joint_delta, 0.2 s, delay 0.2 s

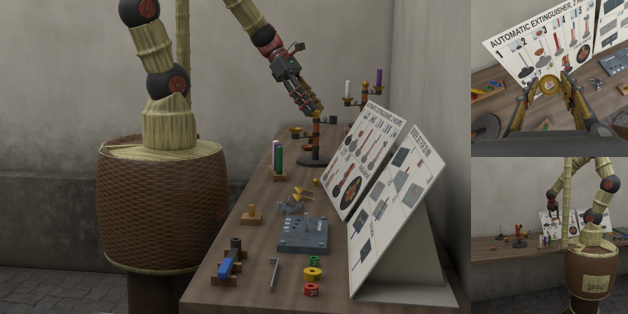R joints -57 -21 38 121 118 -43 114, 390 251 257, 65 -11 -76, -15 -99 2, 50. Torso joints 263. Camera 945 -1457 499, -42 88 -22, 90 43 -1

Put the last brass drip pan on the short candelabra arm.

R437579493418493525470491
